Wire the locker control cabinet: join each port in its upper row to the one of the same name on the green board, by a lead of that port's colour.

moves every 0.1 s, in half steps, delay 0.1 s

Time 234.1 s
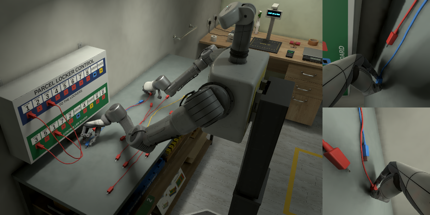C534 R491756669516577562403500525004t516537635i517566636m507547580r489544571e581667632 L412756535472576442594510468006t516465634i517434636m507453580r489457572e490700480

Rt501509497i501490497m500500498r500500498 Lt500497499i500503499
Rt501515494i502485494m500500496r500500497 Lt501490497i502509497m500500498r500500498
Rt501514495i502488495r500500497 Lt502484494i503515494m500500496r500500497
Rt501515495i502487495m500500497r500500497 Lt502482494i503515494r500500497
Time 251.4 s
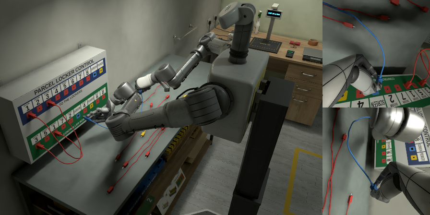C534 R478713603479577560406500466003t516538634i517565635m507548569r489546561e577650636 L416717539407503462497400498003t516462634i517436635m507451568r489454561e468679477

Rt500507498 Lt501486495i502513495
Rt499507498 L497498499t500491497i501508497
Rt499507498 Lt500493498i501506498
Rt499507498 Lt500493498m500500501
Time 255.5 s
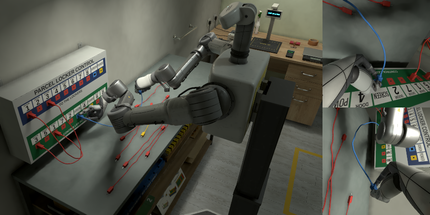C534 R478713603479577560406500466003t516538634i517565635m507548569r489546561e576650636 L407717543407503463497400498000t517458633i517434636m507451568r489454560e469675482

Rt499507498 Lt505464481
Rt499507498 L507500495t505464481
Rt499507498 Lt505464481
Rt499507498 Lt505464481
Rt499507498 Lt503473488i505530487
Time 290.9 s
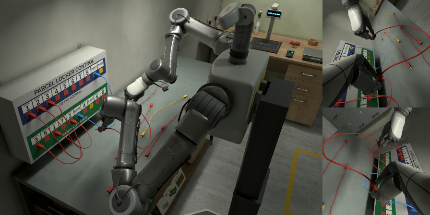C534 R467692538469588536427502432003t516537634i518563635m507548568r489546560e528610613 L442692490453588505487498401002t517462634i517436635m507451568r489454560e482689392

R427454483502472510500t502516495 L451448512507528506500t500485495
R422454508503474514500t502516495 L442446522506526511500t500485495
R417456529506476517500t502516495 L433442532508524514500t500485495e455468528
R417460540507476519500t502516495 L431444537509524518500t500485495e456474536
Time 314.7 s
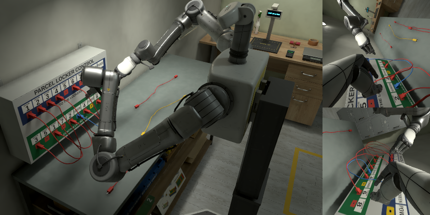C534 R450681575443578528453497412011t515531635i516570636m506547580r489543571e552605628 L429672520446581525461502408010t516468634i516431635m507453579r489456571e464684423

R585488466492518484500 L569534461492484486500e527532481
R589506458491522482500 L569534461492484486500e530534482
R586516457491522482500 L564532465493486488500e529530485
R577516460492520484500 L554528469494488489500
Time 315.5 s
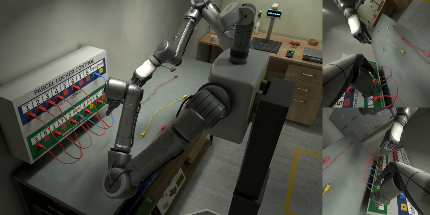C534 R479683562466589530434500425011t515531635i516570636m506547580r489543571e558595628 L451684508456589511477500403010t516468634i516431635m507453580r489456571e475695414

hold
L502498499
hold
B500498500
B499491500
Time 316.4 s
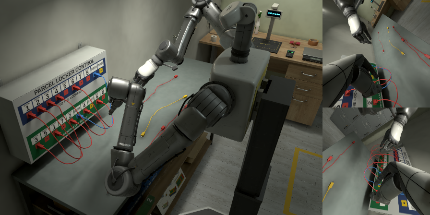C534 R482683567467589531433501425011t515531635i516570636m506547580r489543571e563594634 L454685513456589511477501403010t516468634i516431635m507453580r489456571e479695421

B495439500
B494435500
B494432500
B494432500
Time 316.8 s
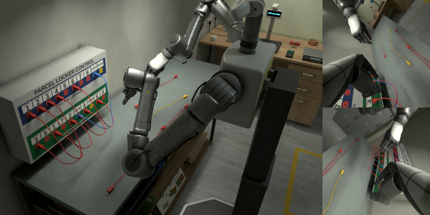C534 R496683589466589530433500425011t515531635i516570636m506547580r489543571e575594655 L468684535456589510477500403010t516468634i516431635m507453580r489456571e491695441

B494434499
B494438499
B495444499
B496453500
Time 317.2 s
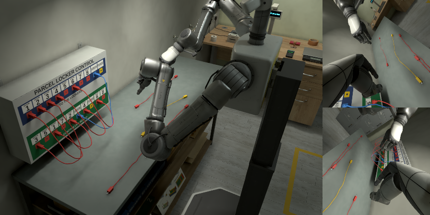C534 R511683613466589530433500425011t515531635i516570636m506547580r489543571e590594678 L483684559456589510477500403010t516468634i516431635m507453580r489456571e506695465

B497462500
B498473500
B499485500
hold
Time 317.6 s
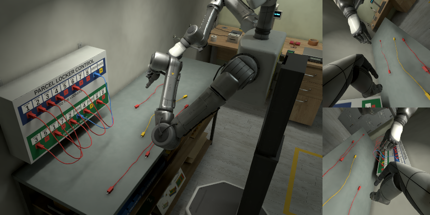C534 R520683628466589530433500425011t515531635i516570636m506547580r489543571e599594693 L492684574456589510477500403010t516468634i516431635m507453580r489456571e515695480

hold
hold
hold
hold
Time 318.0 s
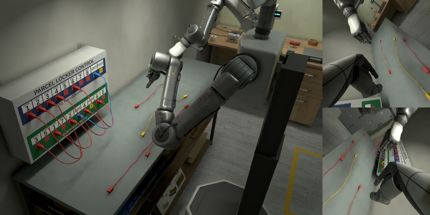C534 R519683627466589530433500425011t515531635i516570636m506547580r489543571e599594693 L491684573456589511477500403010t516468634i516431635m507453580r489456571e515695480

R507504506500504500500 L505502502500496500500
R508510505502508499500 L502510499499492503500
R512522508503516501500 L500522496499484503500
R516532513504524500500 L500532494497478503500
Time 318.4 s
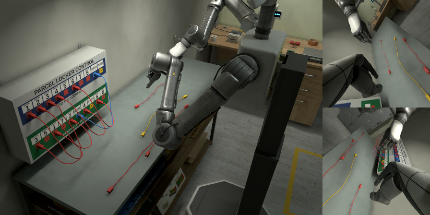C534 R520684629467589532431501427011t515531635i516570636m506547580r489543571e599595693 L492685573456589509480500402010t516468634i516431635m507453580r489456571e516695480

R520540518504532500500 L497540493498472505500
R521546522506534500500 L498546494498468505500
R522550524507536502500 L498548494498466505500
R523550526507538502500e466544496 L498548494496466506500
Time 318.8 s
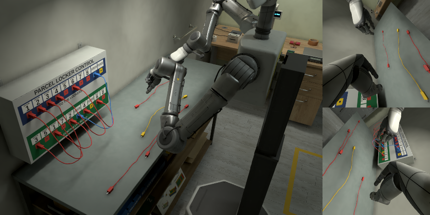C534 R524692633475588540418502443011t515531635i516570636m506547580r489543571e595603694 L491693572453588499498498400010t516468634i516431635m507453580r489456571e522701481

R524550523506538500500e462542489 L497548493496466506500
R524550523506536500500 L499548492496466506500
R522548524508536499500 L499548492496466506500
R522548524509538501500 L498548494498466507500
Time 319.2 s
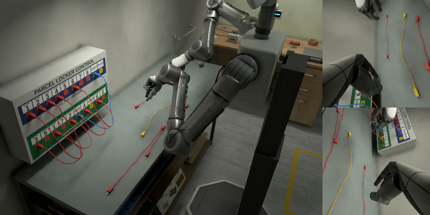C534 R529703639486586549406504467011t515531635i516570636m506547580r489543571e589613693 L490704570452586485523496403010t516468634i516431635m507453580r489456571e529708484

R522550524507538502500 L496548495498466507500
R522550524506536500500e472546487 L498550494496466506500
R521550526506536500500 L498548494496466506500
R521548526506536500500 L497548493496466506500
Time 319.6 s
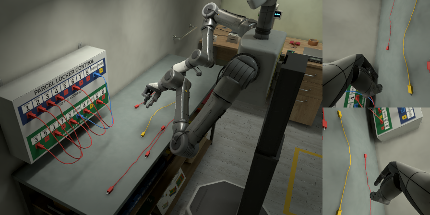C534 R534713644500584554400505493011t515531635i516570636m506547580r489543571e583624691 L489714568454584471546495412010t516468634i516431635m507453580r489456571e536713488

R521548526506538500500 L495546493496466506500
R523548526508538499500 L495548493496466506500
R522550524508536499500e483550483 L495548493498466505500
R521550526507536502500e487548483 L495548493498466505500
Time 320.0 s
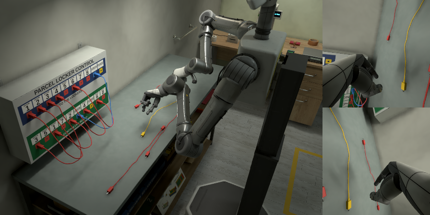C534 R538724650515581556402505520011t515531635i516570636m506547580r489543571e580635689 L488724566459581458567495426010t516468634i516431635m507453580r489456571e542718493

R521548526507536502500 L495548491498466505500
R521550526506538500500 L495550491496466506500
R521548526506538500500 L495548493496466506500
R521548526506536500500 L495546493498468505500
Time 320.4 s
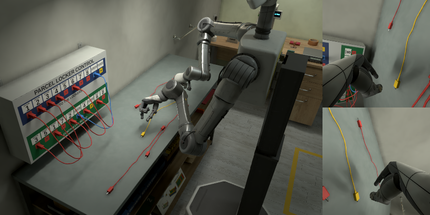C534 R544736657532579553413503549011t515531635i516570636m506547580r489543571e579648686 L487736564470579446585497447010t516468634i516431635m507453580r489456571e548720500

R520542525506532500500 L495542493498470505500
R517536521504528500500e503532492 L495536493498474505500
R512526515503520501500e500518494 L498526494500482504500
R509516507503512501500 L499516496499490503500
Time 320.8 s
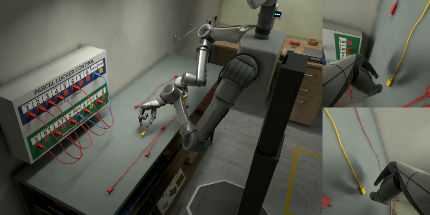C534 R547743661542577548425501566011t515531635i516570636m506547580r489543571e580654685 L486744563478577440593499464010t516468634i516431635m507453580r489456571e551721505

R505506502
L501500497500498500500
hold
hold
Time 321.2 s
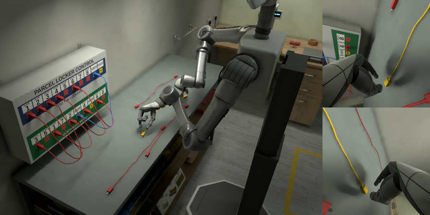C534 R548746662545577546428500570011t515531635i516570636m506547580r489543571e580656684 L486746563481576438595500469010t516468634i516431635m507453580r489456571e551722506

R503506501500502500500 L500506494
R505514502500504500500 L496516489500502500500
R506526504500506500500 L494526485503502501500
R506532504500506500500 L496532484503502501500
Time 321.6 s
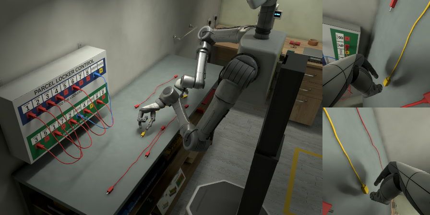C534 R549747663545577546429500571011t515531635i516570636m506547580r489543571e581657684 L485747562480576438595499469010t516468634i516431635m507453580r489456571e551722505

R505530502 L499532487
R502526499t501503500i501497500 L500528494500502500500
R501520497t501506500i501494500 L501520497t500497501i500504501
R502512499i501494500 L502512499
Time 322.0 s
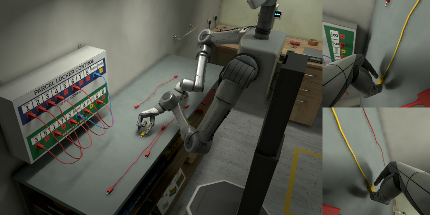C534 R549754664547576544431500573010t515532635i517569636m506547580r489543571e581661683 L485754560479577439595500468010t516468634i516431635m507453580r489456571e553722502

R502504499t501505500i500494500 L502506499t501497500i501505500
Rt500503499i500496499 Lt501495500i501506499
Rt501509497i501490497m500500498r500500498 Lt501495500i501507500
Rt501515495i502485494m501500496r500500497 Lt500498499i501504499
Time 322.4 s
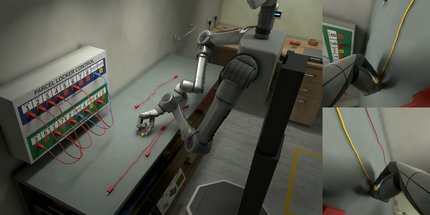C534 R549756664547577544431500572004t516536635i517564636m506547580r489543571e581662682 L485756560479577439595500468004t516464635i517435636m507453580r489456571e553722502

Rt501510497i502490497r500500497 Lt501492497i502510496m500500498r500500498
Rt500507498i501493498m500500497r500500497 Lt502485494i503516493m500500496r500500497
Rt500508498m500500497r500500497 Lt502483494i503517493r500500497
Rt500510497i501491497m500500497r500500497 Lt501489496i502511496m500500497r500500497
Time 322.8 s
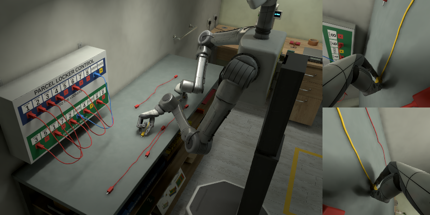C534 R549756664547577544431500572003t516537634i517563636m507548576r489543568e581662682 L485756560479577439595500468002t516464634i517437635m507453578r489456570e553722502

R501496497t500508497i501492497m500500497r500501497 L502496499t501487496i502514495m500500497r500500497
R501488497t500508497m500500497r500501497 L502488499t501485495i502516494m500500497r500500497
R501474497500498500500t500508498m500500497r500501497 L502474499500502500500t501486496i502514495m500500497r500500497
R500456496500492500500t500508498i501493498m500500497r500501498e496466512 L503456501502506499500t501492498i502508498m500500497r500499497e485494495
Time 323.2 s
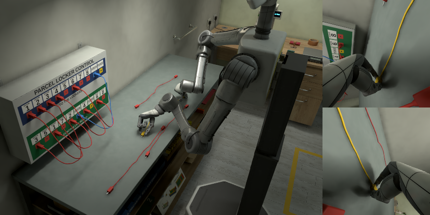C534 R549755664547577544431500572003t516536634i517563635m507548573r489544564e582662682 L485755560479577439595500468002t516463634i517437635m507453574r489456566e553722502

R500438494498486501500t500508498m500500497e495452515 L505440502502512499500t500493498i501507498m500500497r500499497
R499426492498480501500t500508498r500502499e502442523 L505426502501520497500t501493498m500500497
R500422489496472500500t500509497i501492497e507438523 L504422500500526496500t501492498i501508497m500499497r500499498
R493426481496466500500t500510497i502490497r500501499e506438521 L504424499502528495500t501490497i502510496
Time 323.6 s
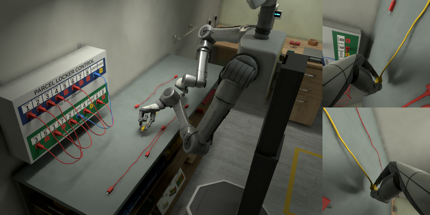C534 R549742663541578548423501564003t516537634i517564636m507548569r489546561e582650687 L485742561474578443590499457003t516464634i517437636m507453570r489455562e549721499

R487432471496464500500t500512496i502488496m500501499e498444511 L500432494502530495500t501488497i502512496m500499498r500499499
R473440452496466500500t500514496i502486495e482454498 L496442489502532495500t502487496i502513496
R461448438495466498500t500515495i502485494e469460486 L491450482502530495500t502485495i502514495
R452456424495466498500t500513496i502487495e458470475 L486456475502530495500t502484495i503516494r500499499
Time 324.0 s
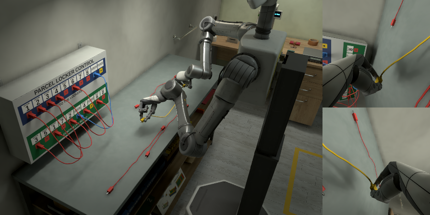C534 R545730657529579554411502545003t516537634i517563635m507549568r489546561e581642689 L485730561466579450580497440003t516463634i518437635m507451568r489454561e546719493

R447458417494466500500t499508498i501492498m500500499r500500499e454472468 L484458474503530497500t502484495i502516494
R445460416494466500500t499507498i501493498e452470465 L486460473503530497500t502484495
R445460416494464500500t499507498m500499500r500500501e457472465 L486458475502530495500t502484495
R445460416494464500500t500509497i502491497r500500501e458472462 L484458476502530495500
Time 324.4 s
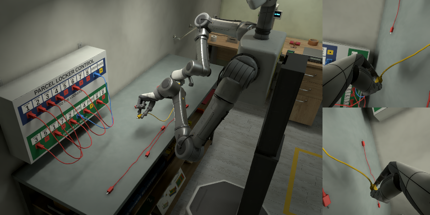C534 R534721641516581556402505521004t516537634i517563636m507549568r489546560e572635682 L481721556458581460565496424003t516463634i517437635m507451568r489453560e541715483

R445460418494466500500t500511496i502489496e464472467 L484460476502530495500
R445458418494466500500t500513496i502488496r500500499e463468465 L484460476505532496500
R445460418494466500500t500515496i502486495m500501500e466466466 L484460476505532496500
R447462417494464500500t500516495i502485494e470466466 L484458476502530495500
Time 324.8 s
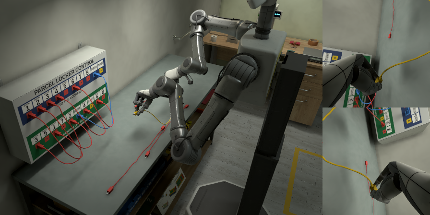C534 R520712622501583555400505493003t516537634i517563635m507548568r489546560e561627672 L477713551453584473544496410003t516463634i517437635m507451568r489453560e534706468

R446458420492464501500t500517495i502484494e476468466 L484456476502530495500
R447460422492466501500t500517494e478472470 L484460476502530495500e479452446
R447460422492466501500t500517494i503484494e479474467 L486460475503530497500
R447462422492464501500t500517494e481474467 L487460477504530494500
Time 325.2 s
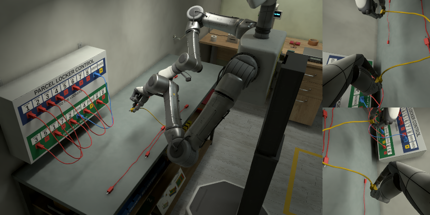C534 R507704604488586550405505468003t516537634i517563635m507549568r489546560e556621665 L473705547451586485523496403003t516463634i517437635m507451568r489453560e530696456

R444458421492464501500t500517494 L483456477504532494500
R445458422492464501500t500516495 L483460477502532495500
R445458422493464503500t500516495 L485460478503530497500
R444460425494466502500t500516495e481478462 L484460480503530497500
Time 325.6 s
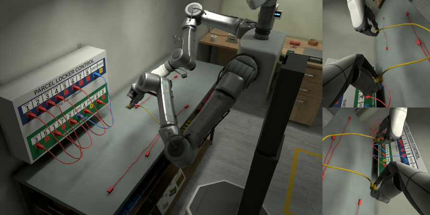C534 R496697589477587543415504448003t516537634i518563635m507549568r489546560e553616660 L470697543452587496503497400003t516463634i517437635m507451568r489453560e527686448

R444458431494466502500t500517494e483472461 L480458482503530497500
R442454447495468504500t500517494 L469456492504528499500
R439452470498470507500t500517494 L460456507505528502500
R434450500502472512500t500517494 L445456525505526509500
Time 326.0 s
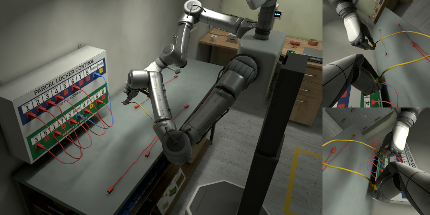C534 R484689574467588534430501429003t516537634i518563635m507549568r489546560e550610652 L465689539454588508482499402003t516463634i517437635m507451568r489453560e523675442

R432448524504474516500t500516495 L433458538508524514500
R431446537505478518500t500516495 L426460547508522516500
R432448541506480517500t500516494e508476505 L424464548508520516500e453498563
R434456536506482515500t500517494 L431484543508516514500
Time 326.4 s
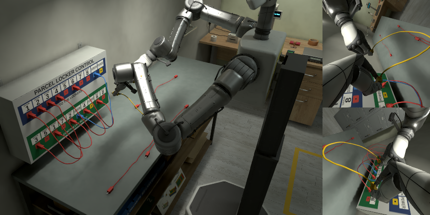C534 R469679576453583529444498417003t516537634i518563635m507549568r489546560e551605653 L451681547449584521465502407003t516463634i517437635m507451568r489453560e514670450

R438466528504486511500t500517494 L439510536507512512500
R443480519503492507500t500516495 L449544530504508509500
R447490513502496506500t500516495 L456570525502504506500
R450500510t500516495 L464588522
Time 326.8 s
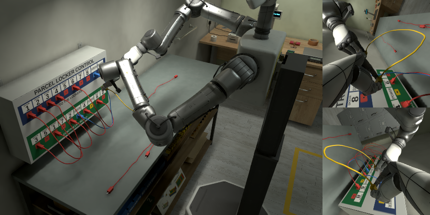C534 R454671582444578527453497412003t516537634i518563635m507549568r489546560e551602651 L437682555445578530455503411003t516463634i517437635m507451568r489453560e508672460

R452504508t500517494 L467596521
R454504509t500517494 L470596518
R458504507t500517494 L474588516
R464502507t500517494 L481574512t501483495i503517494
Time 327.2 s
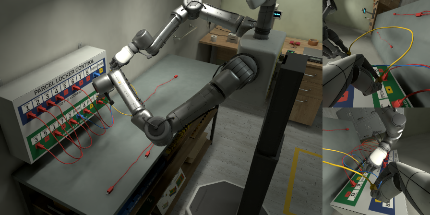C534 R443673584443578527454497411003t516537634i518563635m507549568r489546560e548603645 L428701560445578531454503411003t516463634i517437635m507451568r489453560e508679468

R472502506t500517495 L486558509t501483495
R482500505t500514495i502486495 L492540507t501483495
R491500505t499509497i501491497m500500499 L498522505t502483494i503518493
Rt499507498i501493498 L501508504t501488496i502513495
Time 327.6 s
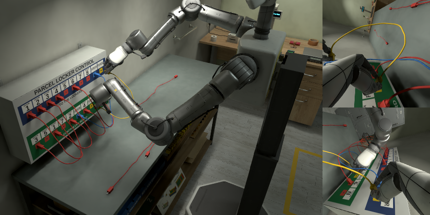C534 R436673585443578527454497411003t516537634i518563635m507549568r489546560e546603639 L424714562445578531455503411003t516463634i517437636m507451568r489453560e508683474

Rt499507498m500499500r500500501 Lt500492498i501509498
R504498500t499508498 Lt500492498
Rt499508498m500500501 L504498499t501492498r500500501
Rt499508498 L504498499t501491498i502510497m500500501
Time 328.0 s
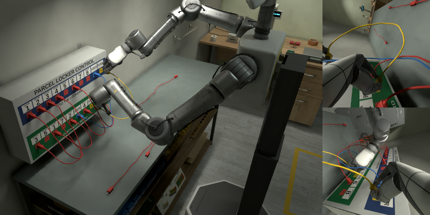C534 R435673585443577527454497411003t516536634i518563636m507548568r489546561e545604639 L424715562445578530455503411004t516464634i517437636m507451568r489453560e508683474

Rt499508498
R502498506500498500500t499508498 L500498504
R495498510501496502500t499508498 L492498507499502503500
R492498512t499508498 L490498508
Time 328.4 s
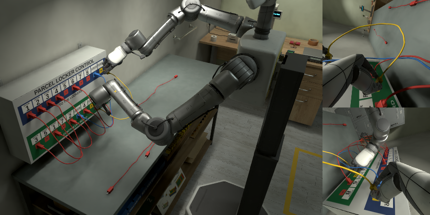C534 R435673585442577527455497411004t516536634i518563636m507549568r489546561e545603638 L423716562445577530455503411004t516464635i518437636m507451569r489453561e507683475

R493500509t499508498 L490496508501502502500
R492498507t499508498 L490498508
R491498505t499508498 L490496508
R494498507t499509497 L493496505t501489497i501511496r500501500
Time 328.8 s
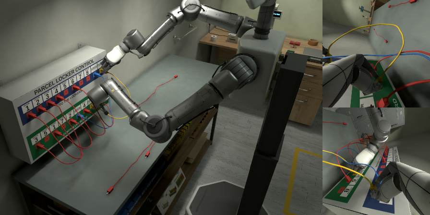C534 R432674587442577526456497410004t516537634i518563636m507549568r489546561e545603637 L421716563444577531454502411004t516464635i518438636m507451569r489453561e506682477

Rt499511497i501490497 Lt501487497i501513496
Rt499512496i501488496 Lt502485496i502514495m500500499
Rt500513495i502486495r500500499 Lt502484495i503516495r500500499
R501500504t500515495i502485495 Lt502482494i503518493
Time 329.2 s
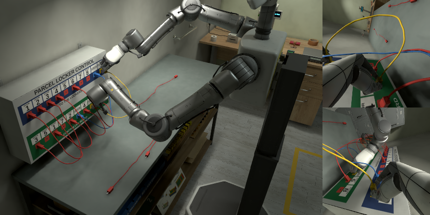C534 R432673587442577526456497410003t516537634i517563635m507549568r489546561e544603635 L420715564444577531453502412003t516464635i518438636m507451568r489454561e506682478

R500500504t501524491i504477490r500500501 L497500503t503473489i504526488m500500501r500500501
R497502508t503536483i506465481m500500501r500500501 L491500505t505461481i507538478
R493502511t504539480i507462478 L486502508t506458478i508540476
R490504514t504539480m499500500r500500499 L484502508t505459479m500500499r500499499
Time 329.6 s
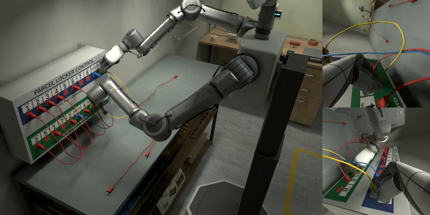C534 R431673587442577526456497410002t516538634i518562635m507549568r489546561e544603634 L420716564444577531453502412002t516463635i518438636m507451569r489454561e505682479

R487506516t504538480m500500499 L480504510t505459479
R485508516t504538481 L479504508t505460479
R483508517t504537481 L478506508t505461479
R482508520t504538481 L472508511t505461479
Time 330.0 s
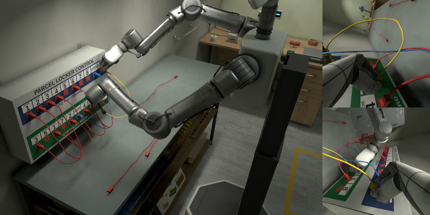C534 R430674588442577526456497410001t517539633i518563635m507549568r489546560e544602631 L418716564445577531453503412000t517460634i518436636m507451568r489453560e504681481

R480508520t504538481 L472508511t505462480
Rt505538480 Lt505463481i509544475
Rt505538480 Lt505464481
Rt505538480 Lt505464481
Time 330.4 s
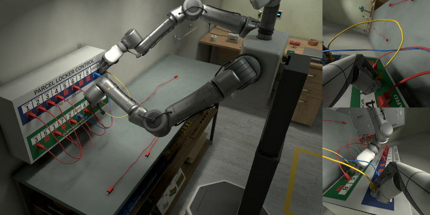C534 R430674589442577526456497410001t517539633i518563635m507549568r489546560e543602628 L417716564445577532453503412000t517458633i517434637m507451568r489453560e503680483

Rt505538481 L479506512t505464481i509545475
R483508517t505538481 L481506512t505464481
R490506512t505538481 L488504509t505464481
R498504507t505538481 L498502507t505464481
R505502502t505538481 L506500504t505464481
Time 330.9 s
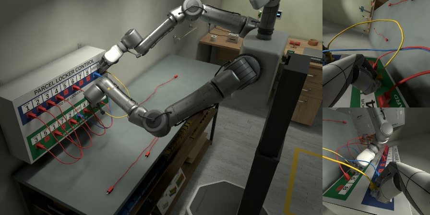C534 R430674589442577526456497410001t517539633i518563635m507549568r489546560e543602631 L417716564445577531453502412000t517458633i517434637m507451568r489453560e503680482

R510498498t505538481 L511498502t505464481
R510498498t505538480 L511498502t505463480
Rt505538480 Lt505463480
R508498499t505538480 Lt504463480
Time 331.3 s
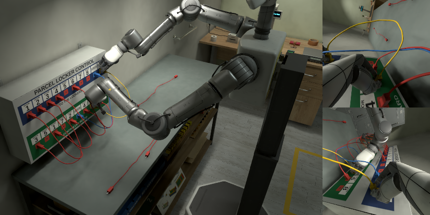C534 R430674589442577526455497411001t517538633i518563635m507549568r489546560e544603635 L418716564444577531454502411000t517459633i517435636m508451568r489453560e505681480

Rt505538480 Lt504463480
Rt503528488i505472487 Lt503473488i506533485
R506498500t501509497i501491497 L508498503t501492497i502510497
Rt500499500i500501500 L505498502t500500499i500499500
